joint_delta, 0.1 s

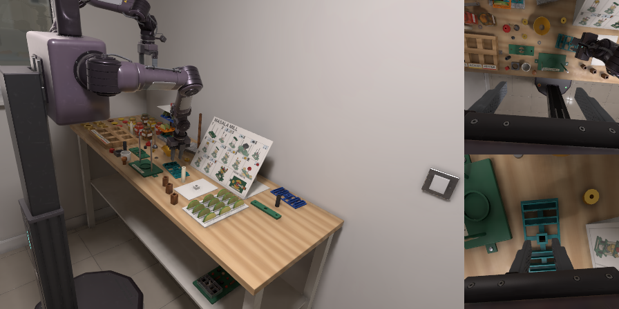R joints 88 3 -129 72 -38 11 83, 508 33 78, 3 23 -97, 99 -14 0, 32. L joints 156 32 -135 107 -75 49 149, 444 200 494, 0 0 -100, 0 -100 0, 110. Torso joints 930. Base. Camera -267 -1113 721, 66 64 -40, 72 -68 10

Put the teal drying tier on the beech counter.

R495498499494502499498500 B500500500
